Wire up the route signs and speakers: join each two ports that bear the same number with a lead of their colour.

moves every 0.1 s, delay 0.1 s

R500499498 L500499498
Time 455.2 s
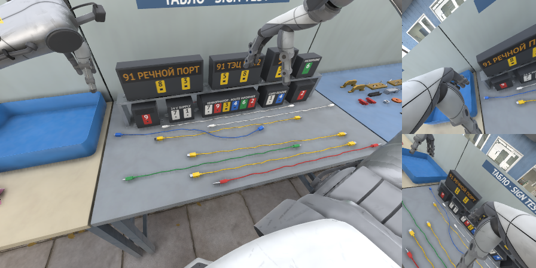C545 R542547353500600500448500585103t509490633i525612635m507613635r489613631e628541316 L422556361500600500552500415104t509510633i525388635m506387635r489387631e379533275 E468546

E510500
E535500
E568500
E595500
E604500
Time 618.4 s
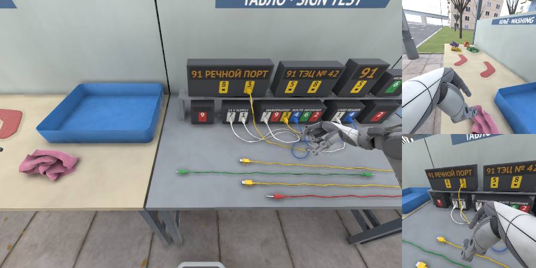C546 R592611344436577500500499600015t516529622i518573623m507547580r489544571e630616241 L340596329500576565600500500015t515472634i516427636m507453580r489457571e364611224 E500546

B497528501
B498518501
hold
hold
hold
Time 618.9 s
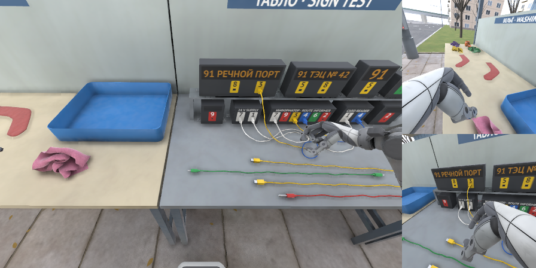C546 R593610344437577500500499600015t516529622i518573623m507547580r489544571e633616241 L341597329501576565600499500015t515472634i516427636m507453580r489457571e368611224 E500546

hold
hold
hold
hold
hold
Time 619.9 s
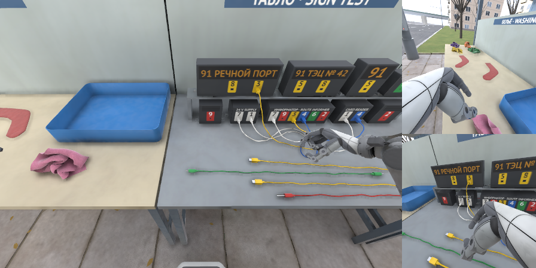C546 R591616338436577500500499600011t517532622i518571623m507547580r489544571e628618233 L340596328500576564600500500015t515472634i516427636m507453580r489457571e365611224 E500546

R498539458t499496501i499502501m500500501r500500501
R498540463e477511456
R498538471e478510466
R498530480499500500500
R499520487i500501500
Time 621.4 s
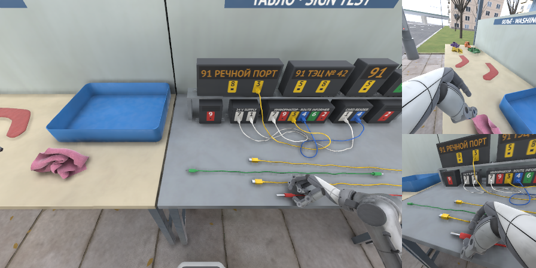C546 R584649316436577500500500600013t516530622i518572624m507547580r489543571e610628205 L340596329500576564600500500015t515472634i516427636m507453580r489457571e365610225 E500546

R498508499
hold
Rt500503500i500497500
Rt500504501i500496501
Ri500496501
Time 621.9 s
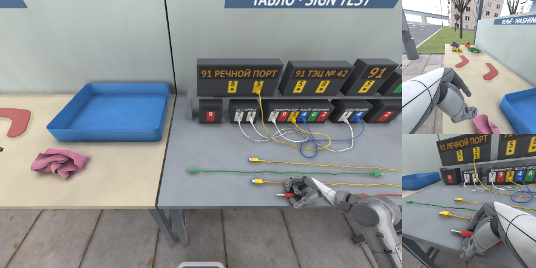C546 R583651316436577500500500600011t517531621i518570623m507547580r489543571e609629205 L340596329500576565600500500015t515472634i516427636m507453580r489457571e365610225 E500546

Rt500503501i500495501
Rt501504500i501495500
Rt501504500i501495500
Rt501504500i501495500
Rt500500501i500499499
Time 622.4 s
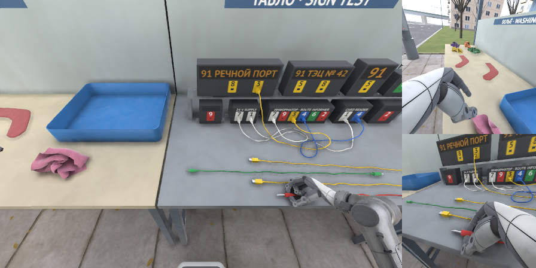C546 R583651316436577500500500600003t517536622i519564624m507547580r489543571e609629205 L340596329500576565600500500015t515472634i516427636m507453580r489457571e365611225 E500546

Rt501509498i501491496m500500499r500500499
Rt502517494i503483491m500500496r500500497
Rt502523490i504478487
Rt502522491m500500497r500500497
Rt502522491m500500497r500500497
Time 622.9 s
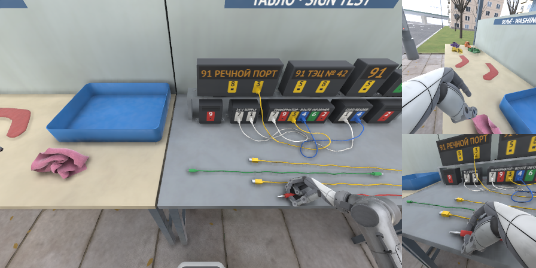C546 R583651316436577500500500600000t518538621i522561623m507547576r489544568e609629205 L340596329500576565600500500015t515472634i516427636m507453580r489457571e365610225 E500546

Rt502522491m500500497r500500497
Rt502522491i503480488m500500497r500500497
Rt502522491m500500497r500501497
Rt502522491m500500497r500501497
R501496499t502522491m500500497r500501497
R501486499t502522491m500501497
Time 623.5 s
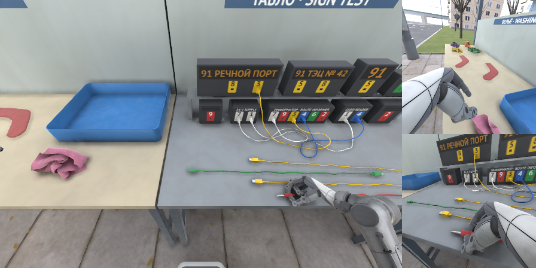C546 R583651316436577500500500600000t518538621i520561623m507547571r489544563e609629205 L340596329500576565600500500015t515472634i516427636m507453580r489457571e365610225 E500546

R502474501500501501500t502520492i503482489r500501498e506497504
R504466502500502501500t501514495i502487493m500501498e509496507
R511469508500506500500t501510497i501491496m500501498r500501499
R520479517500512500500t501510497m500501499r499501499
R531489527500519500500t501510496
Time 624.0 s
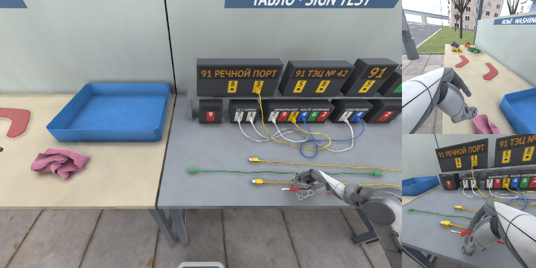C546 R585639318436577503504500600001t518538622i519561623m507548567r489546560e612628207 L340596329500576565600500500015t515472634i516427636m507453580r489457571e365610225 E500546

R539496534500524500500t501511496i502489494
R544498538500527499500t501514495i502487493
R545498540500528499500t501516494i503485492m500500501e482517535
R545498541500529499500t502518493i504483490
R544499541500529499500t502520491i504481488
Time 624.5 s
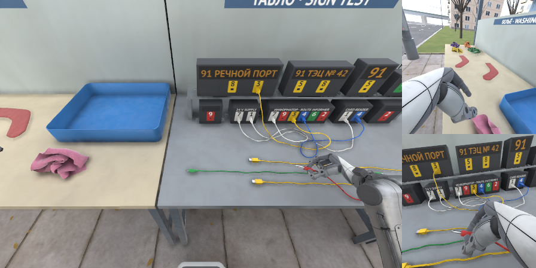C546 R605636337442577528545501589001t518538622i519561623m507549567r488546560e608633220 L340596329500576565600500500015t515472634i516427636m507453580r489457571e365610225 E500546

R544499541500529499500t502522490i504479487
R544499541500529498500t502522490
R544498541500529498500t502522490
R543498541499529498500t502522490
R543499542499529499500t502522490
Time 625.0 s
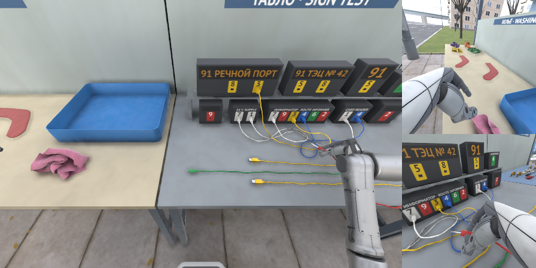C546 R630635359464577552583501556000t518538622i520561623m507549568r488546560e599638245 L340596329500576564600500500015t515472634i516427636m507453580r489457571e365611224 E500546

R542498542500529498500t502522490
R541498542500529498500t502522490
R541499541499528498500t502522490e492477560
R534501538499523498500t502522490e497474552
R523505533500516498500t502522490e498477540
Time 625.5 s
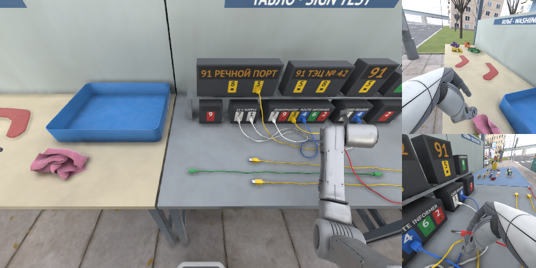C546 R654635382494578562600501508000t518538622i520561623m507549568r488546560e593631276 L340596328500576564600500500015t515472634i516427636m507453580r489457571e365611224 E500546

R513510528500509499500t502522490
R506514526500505499500t502522490
R502515524t502522490
R500514520t502522490
R500510513t502522490
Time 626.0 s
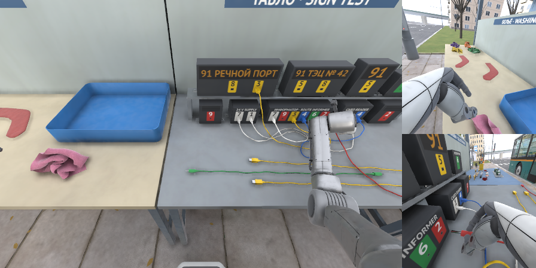C546 R661640397505579562600500492000t518538622i520561623m507549568r488546560e593621292 L340596328500576565600500500015t515472634i516427636m507453580r489457571e365610224 E500546

R500505505t502522490
Rt501520492i503482489
R500499499t501514495i502487493m500500499
Rt500510497i501491496r500501500
Rt500510497
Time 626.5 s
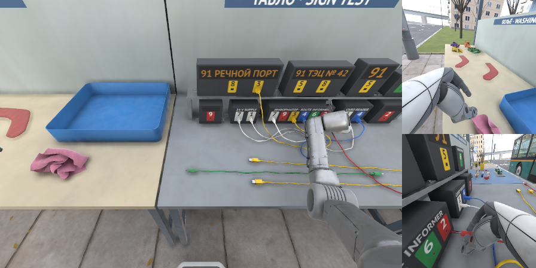C546 R661643401505578562600500492001t518538622i520561623m507549568r488546560e592619294 L340596328500576565600500500015t515472634i516427636m507453580r489457571e365611224 E500546

Rt500510496
Rt500510496
R501499501501499500500t501510496i502490495r500499500
R501498504501497500500t501510497
R501498506501497500500t500510497m500500501
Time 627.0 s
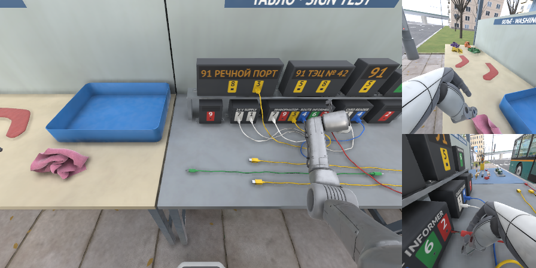C546 R661643401505578562600500492001t518538622i519561624m507549567r488547560e593619295 L340596328500576565600500500015t515472634i516427636m507453580r489457571e365611224 E500546

R501499505501498500500t500510497
R500500504t500510496
R500499505t500510496
R500499504t500510496
Rt500510496
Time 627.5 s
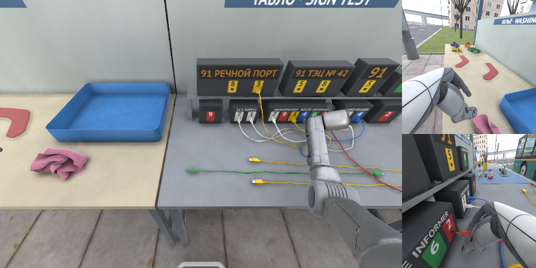C546 R661643405503578563600500496001t518538622i520561624m507549568r488546560e593617296 L340596328500576565600500500015t515472634i516427636m507453580r489457571e365610224 E500546

Rt500510497
Rt500510497
Rt500510497
R501499501t501514494i502487492r500500501
R501499505t501515494i502486492
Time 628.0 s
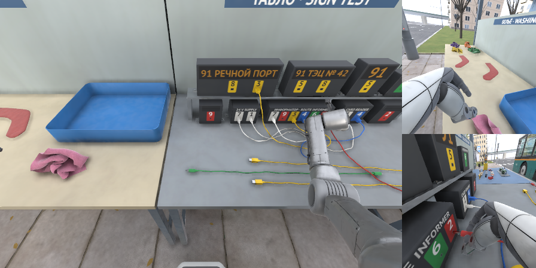C546 R661643405503578563600500496001t518538622i520561624m507549568r488546560e593616297 L340596328500576565600500500015t515472634i516427636m507453580r489457571e365610223 E500546

R500499509t501516494i502485492
R500499510t501516494
R500499511t502520492i504482490
R499500512t502523490i505479487
R498500513t502526488i505477485
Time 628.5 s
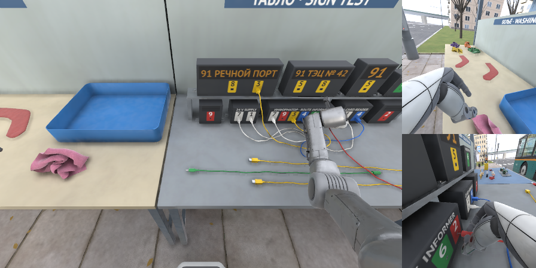C546 R661643409503578563600500495001t518538622i519561623m507549568r488546561e593613301 L340596328500576565600500500015t515472634i516427636m507453580r489457571e365611224 E500546

R498500515t503529486i506475483
R499500513t504532484i506472481
Rt504533483i507471479
R499499506t504533483
Rt504533483
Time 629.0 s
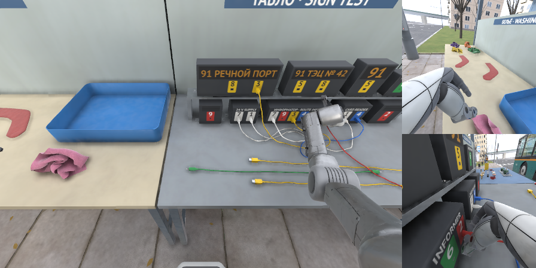C546 R661643413503578563600500495001t518538621i519560622m507549568r488546561e593609305 L340596329500576565600500500015t515472634i516427636m507453580r489457571e365611225 E500546

Rt504533483
Rt504533483
Rt504533483
R499499504t502518493i503484491
R500499501t500499500i500499500
R500495496i499500500
R500488489t500499500i499501500
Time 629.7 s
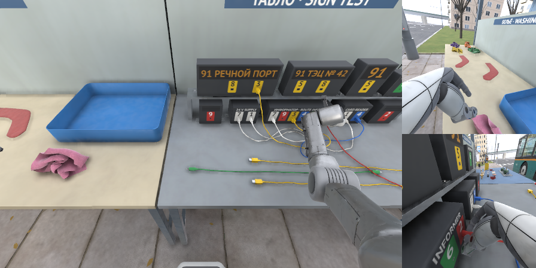C546 R661643412503578563600500495001t518538621i520561623m507549568r488546561e593610304 L340596329500576565600500500015t515472634i516427636m507453580r489457571e365611224 E500546

R500479478t500499500i500500499
R500472466t500498500i500501499m500500501
R496471458500498500500t499496500i499505500m500499505r500498505e503524471
R488473456500495501500t499493500i499509501m500499506r501497507e502526468
R476477460500489501500t499493500i499509501m500500506r501497507e499525467
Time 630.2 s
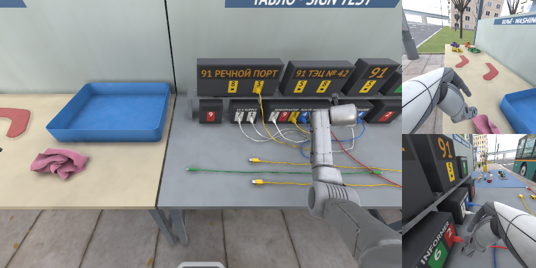C546 R660632399503577563600500496005t517535622i519563622m507549569r488546562e594619293 L340596328500576565600500500015t515472634i516427636m507453580r489457571e365611223 E500546

R461481466500482500500t499496501i499506501m500499507r501499506e497524467
R450483470500477500500r500500504e497521467
R445484472500474501500m500499504e499518469
R444484473500473501500e502513472
R443485473499473501500e504510474
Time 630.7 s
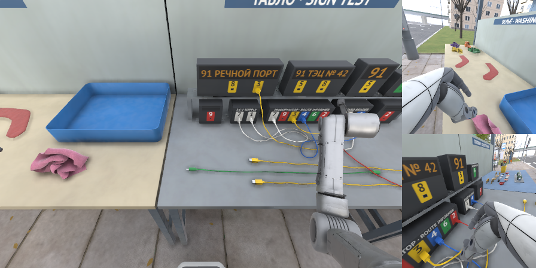C546 R639622382483577561596499528015t516529622i518572624m507547579r489543571e592631276 L340596328500576565600500500015t515472634i516427636m507453580r489457571e365610224 E500546

R443484473499473501500e505507478
R443484473500473501500e506505481
R443484474500473501500
R443484474500473501500
R443484474500473501500
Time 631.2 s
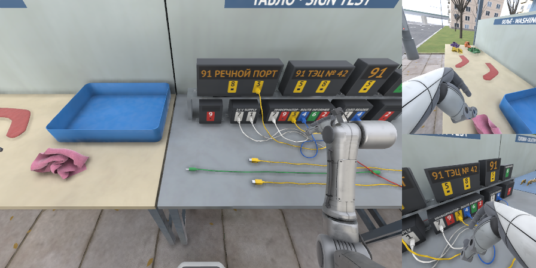C546 R607614368457577547573499568015t516529623i518573624m507547580r489543571e594636264 L340596328500576565600500500015t515472634i516427636m507453580r489457571e365611224 E500546

R443484474499473501500
R443484474499473501500
R443484474500473502500
R445484475500474502500
R448485477500476501500
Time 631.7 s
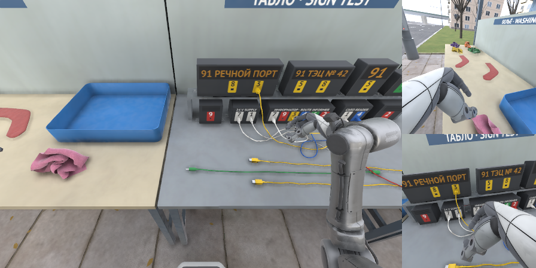C546 R576606354440577522535500594015t516529623i518573624m507547580r489543571e595636263 L340596328500576564600500500015t515472634i516427636m507453580r489457571e365611224 E500546

R457488481500480501500e512492508
R469491486499485501500e516491505
R483494491499491501500
R493497495
hold
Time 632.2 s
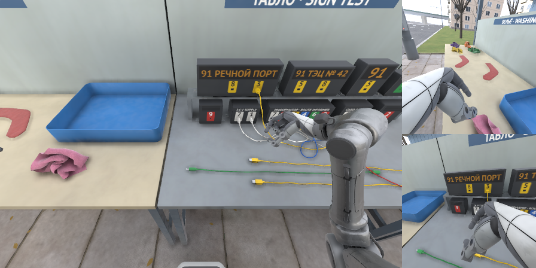C546 R556601345436577503505500600015t516529623i518573624m507547580r489543571e600633266 L340596328500576565600500500015t515472634i516427636m507453580r489457571e365611224 E500546

R500499499500499501500
hold
hold
R500500500
R495499502e502498504
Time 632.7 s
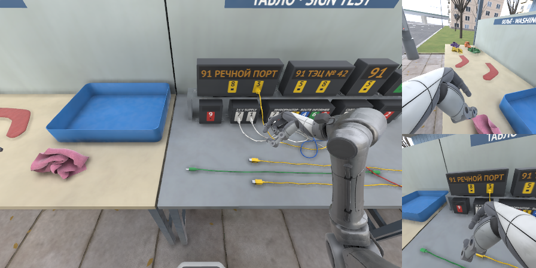C546 R555601345436576502503500600015t516529623i518573624m507547580r489543571e599633266 L340596328500576565600500500015t515472634i516427636m507453580r489457571e365611224 E500546

R486497505e504495508
R475495509500501500500e505492514
R466494511e505489519
R457495511e507486522
R451497509500501501500e508483524
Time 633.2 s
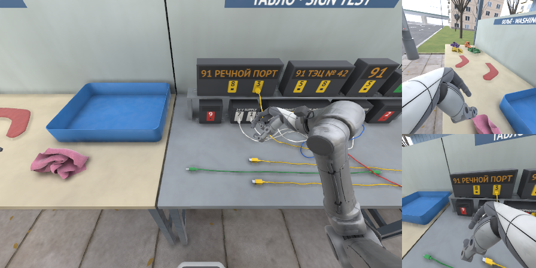C546 R543599350436577502504501600015t516529623i518573624m507547580r489543571e601629272 L340596328500576564600500500015t515472634i516427636m507453580r489457571e365610224 E500546

R448500506e509481525
R448505502e509479524
R451509497501500500500e509478523
R455512493e509478522
R461515490501500501500e510479519
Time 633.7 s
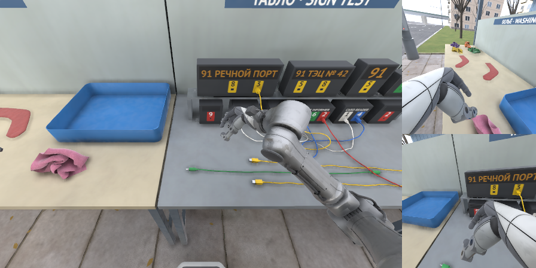C546 R516602352436577503505501600015t516529623i518573624m507547580r489543571e606619285 L340596328500576564600500500015t515472634i516427636m507453580r489457571e365611224 E500546

R469517489501499501500e509481515
R478516488e508484511
R485514490e506487509
R491509492e505490506
R496504495499499500500
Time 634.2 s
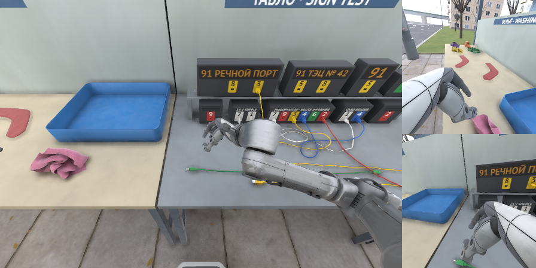C546 R502610347436577503504500600015t516529623i518573624m507547580r489543571e610609292 L341596328500576565600500500015t515472634i516427636m507453580r489457571e365610224 E500546

R499501498
hold
hold
hold
R500508498t500501500i500499500
R499520497501500501500
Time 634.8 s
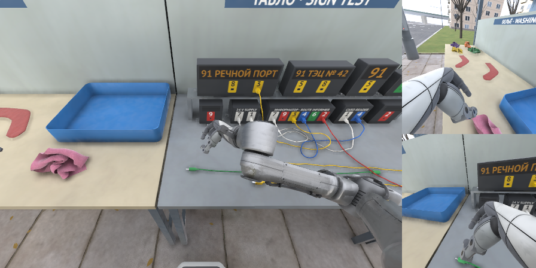C546 R502611346436577502503500600015t516529623i518573624m507547580r489543571e611608293 L340596328500576565600500500015t515472634i516427636m507453580r489457571e365611224 E500546

R497535495
R495545495
R496549495e495523475
R497548495e496519476
R498537497
